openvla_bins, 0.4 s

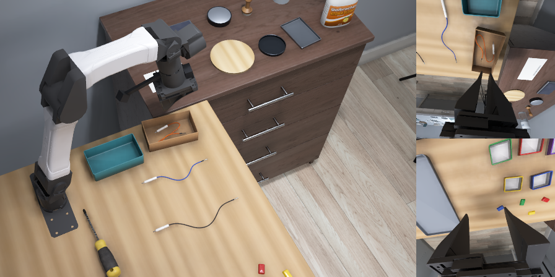R 173 430 1103, -4 53 84, -46 -76 46, 75. L -115 -86 1403, 12 51 85, -32 -79 52, 15. Camera 2148, 5 -55 -83

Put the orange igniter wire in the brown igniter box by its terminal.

done
